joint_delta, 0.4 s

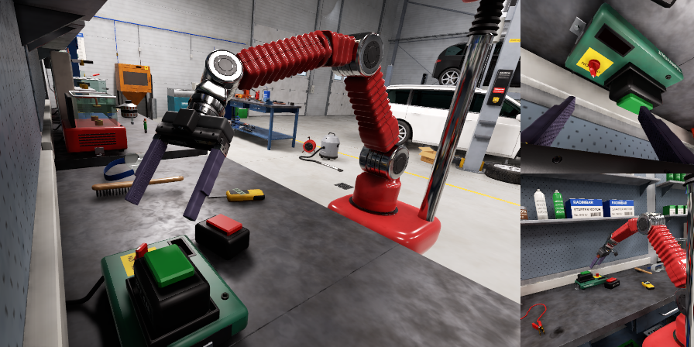R joints 4 33 75 36 41 -55, 819 54 164, 57 35 -74, -51 86 1, 106. Camera 936 452 358, -59 -74 -32, -80 60 7

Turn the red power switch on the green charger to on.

R551615380574626301447
